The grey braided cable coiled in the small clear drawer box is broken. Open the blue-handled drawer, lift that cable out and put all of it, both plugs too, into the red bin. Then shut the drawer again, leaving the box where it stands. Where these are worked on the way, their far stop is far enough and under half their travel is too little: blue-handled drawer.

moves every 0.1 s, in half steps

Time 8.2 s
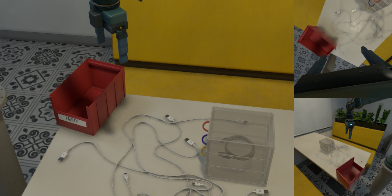C539 R469638473500600500555500417110

R500500500500500500496
R509508496501504498500
R523518492501510498486
R541534486501520496500
R559548481502530492490
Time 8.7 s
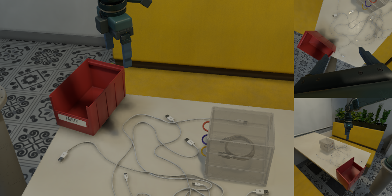C539 R474643471502600501547499412087

R573560474501536490500
R578564473501538490490
R580566472501538488500
R580566472501538488490
R583566471501540488500
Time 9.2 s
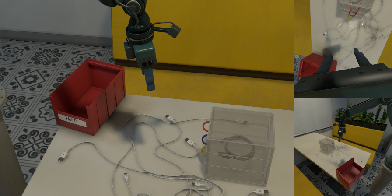C539 R494659465511599500516498401066

R583566471503540490490
R581566470503538488500
R583570471501538488496
R578576473501534490500
R570582478500526492500
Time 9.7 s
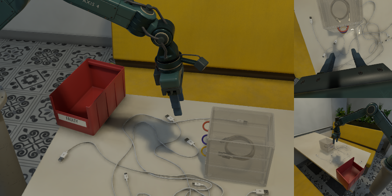C539 R514677458519598497484500401052

R557576482500516494500
R540562490
R520536495
R509518498500500500500
R502502501
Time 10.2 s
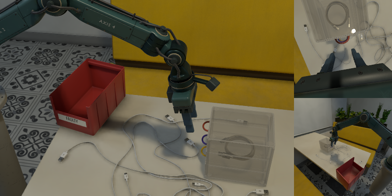C539 R521688456520598496479500402052

hold
hold
R505514495
R513532491
R521552485
R525558484
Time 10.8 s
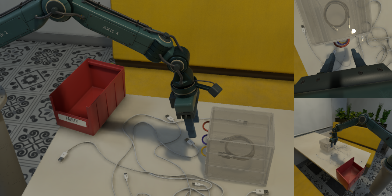C539 R524693454520598496479500402052

R527548484
R526532488
R527514491
R524506494
R516502496
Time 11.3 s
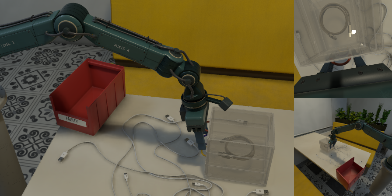C539 R530701451520598496479500402052

hold
hold
R500498500500500500486
hold
hold
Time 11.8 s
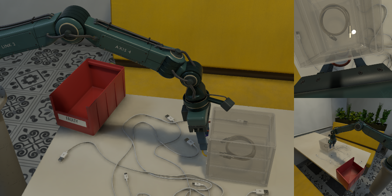C539 R531701451520598496479500402044

hold
hold
hold
R489500503500500500496
R476500506
R467500508
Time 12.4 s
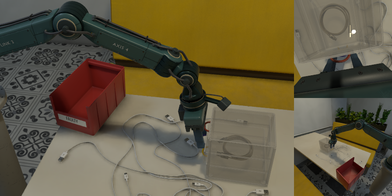C539 R528701452520598496479500402041

R462500509
R462500509
R469500508500500500510
R480500505500500500508
hold
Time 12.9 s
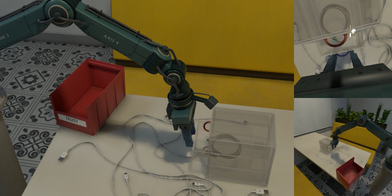C539 R521701453521598495479500402043

hold
hold
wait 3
R498480499
R498462499
R505454497
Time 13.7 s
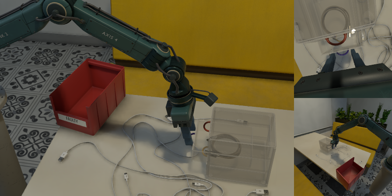C539 R521697453521598496479500402049

R514464495
R529478493
R541494493500500500460
R535514493500500500460
R520526495500500500460
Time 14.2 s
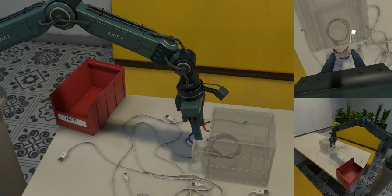C539 R527693452520598496479500402049

R507532498
R500528500500500500460
R484518504501500502474
R471504507501500504500
R456494509502500507500
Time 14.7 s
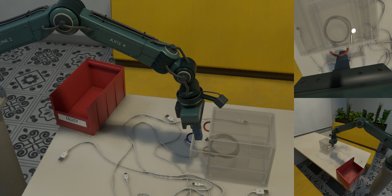C539 R525698452519598496479500402000

R445492512502500509500
R439492512503500511500
R441492513503500511500
R449494511501500511500
R460494510500500508500
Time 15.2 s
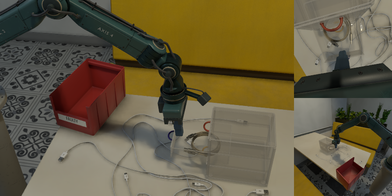C539 R512696455511599498479500402000

R476498506
R489498501501500502500
hold
R500500500
hold
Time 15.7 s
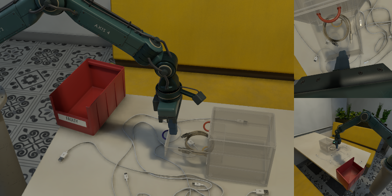C539 R508696456508600498479500402000

R502494501500500500514
R502478501
R506468500501500498526
R511466497499500498500
R522472494498500493528
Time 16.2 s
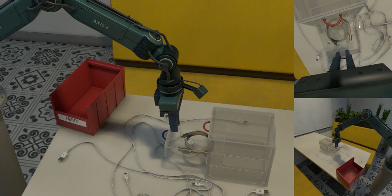C539 R510691456509600498479500402017

R533480492497500489500
R539492492498500485500
R539498492498500485500
R529500493497500489500
R516498496
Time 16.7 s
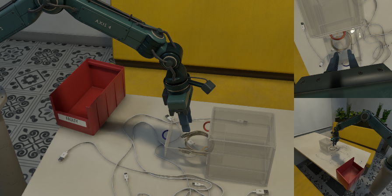C539 R518688454520598496479500402028

hold
hold
R500502500
R500502500502506501503
R500500500507534498500
R500500500513566497506
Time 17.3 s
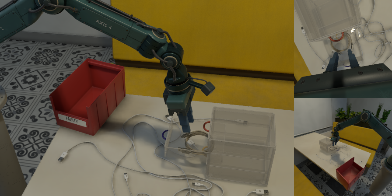C539 R519688454520598495465503407034

R500500500518584496500
R500500500518586496500
R500500500518588495500
R500500500518588495505
R500500500518590495500
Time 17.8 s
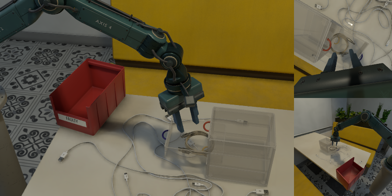C539 R519688454520598496411517458039

R500500500518584496500
R498504499512558501500
R499508498507532506500
R497514495505520512500
R495518495506522516500
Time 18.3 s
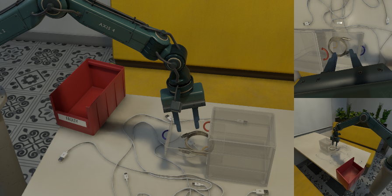C539 R518690453514599496401514497039

R494526492507524521500
R496530493507526521500
R497540495506522516500
R501548498504514509500
R502546499503506505500
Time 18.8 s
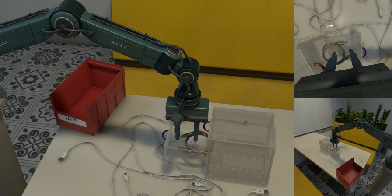C539 R518700452501600500401501515039

R502540499
R502530499
R500526500
hold
R500506500
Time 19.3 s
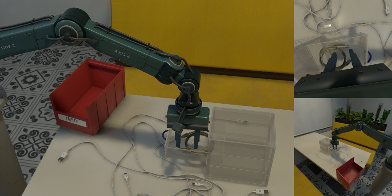C539 R518705452500600500401500515039

hold
R500504500500500500461
hold
hold
hold
hold
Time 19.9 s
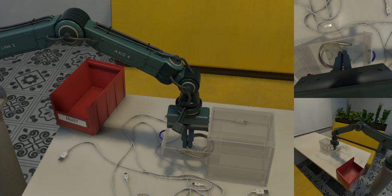C539 R518705452501600500401500515004

hold
hold
hold
hold
R493486502
R489470503
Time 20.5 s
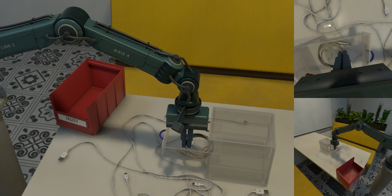C539 R517704452500600500401500515004

R482448505
R477436508
R477420510
R481414509499500502500
R488404505
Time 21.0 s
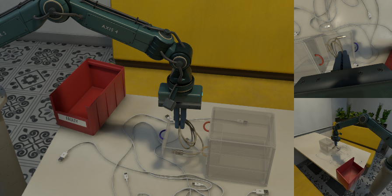C539 R512686454500600500401500515004

R493400502
R496394499
R498394499
R498394499
R498396501
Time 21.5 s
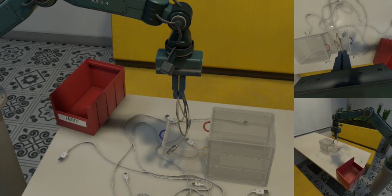C539 R511659454500600500401500515003

R498400501
R498402501
R498420501
R498442501
R500470500
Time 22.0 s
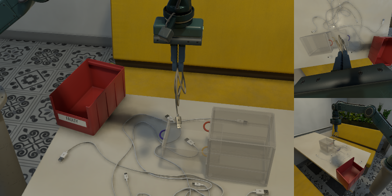C539 R511640454500600500401500515003

hold
hold
hold
hold
hold
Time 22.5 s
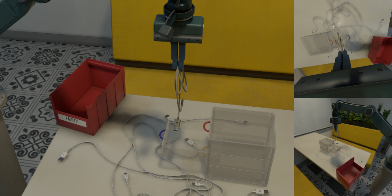C539 R511639454500600500401500515003

hold
hold
hold
hold
hold
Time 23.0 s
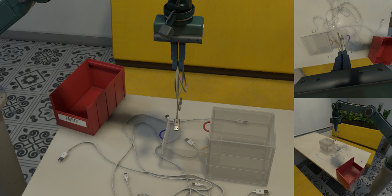C539 R511639454500600500401500515003

hold
hold
hold
hold
hold
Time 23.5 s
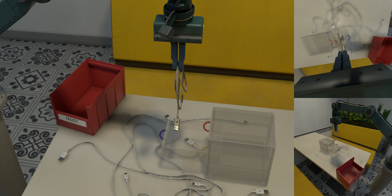C539 R511639454500600500401500515003

hold
hold
hold
R484500512500496500500
R466498528500490500500
